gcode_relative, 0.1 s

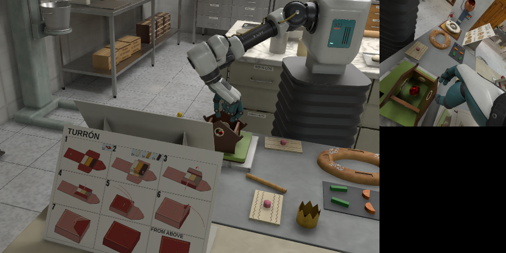R 396 -452 180, -12 -4 -99, 23 97 -7, 32, tips 15 23 124, 24 70 125, 6 71 126, -10 40 66, -21 39 60. Base. Camera 1551 -581 730, -89 1 -46, -2 100 5

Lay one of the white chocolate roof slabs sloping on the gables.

G91 G1 X3.9 Y-5.5 Z-2.4 A0.8 B0.9 C-2.7 S32.2
